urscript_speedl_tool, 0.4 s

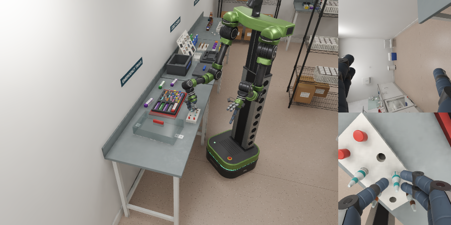R 178 1306 1737, 0 100 0, -63 0 77, 19, tips 0 -18 145, 12 18 146, -12 17 147. L 398 1047 1315, -58 33 -74, 22 94 24, 126, tips 0 75 145, 12 -74 147, -12 -74 147. Base. Camera 1364, -1 61 79, 100 2 0

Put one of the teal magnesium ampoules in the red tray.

speedl(in_tool([0.000, 0.000, 0.012, 0.00, 0.00, 0.00]), a=5) # right
rq_move(218) # right
set_thumb([0.000, 0.000, 0.000]) # right
set_index([0.000, 0.000, 0.000]) # right
set_middle([0.000, 0.000, 0.000]) # right
speedl(in_tool([0.000, 0.000, 0.000, 0.00, 0.00, 0.00]), a=5) # left
rq_move(0) # left
set_thumb([0.000, 0.000, 0.000]) # left
set_index([0.000, 0.000, 0.000]) # left
set_middle([0.000, 0.000, 0.000]) # left
set_base([0.000, 0.000, 0.000])
